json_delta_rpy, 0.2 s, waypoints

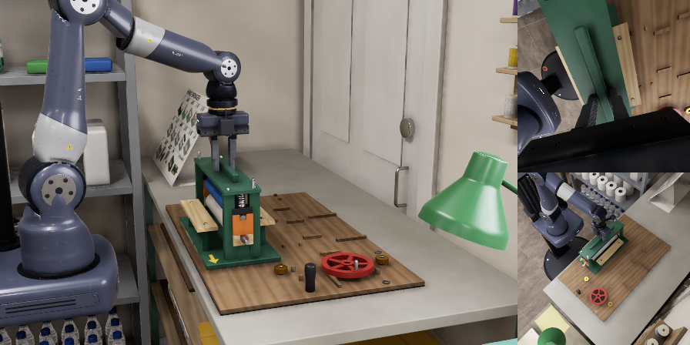R 436 90 1075, 0 0 -100, 100 0 0, 26. Base. Camera 111 -1284 1415, 28 93 -25, 96 -29 -1

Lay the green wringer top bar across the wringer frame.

{"arm": {"position": {"x": -0.3, "y": 0.0, "z": -0.2}, "rotation": {"roll": 0.1, "pitch": 0.0, "yaw": -0.1}}, "base": {"forward": -0.2, "left": 0.5, "turn_left": 0.0}}
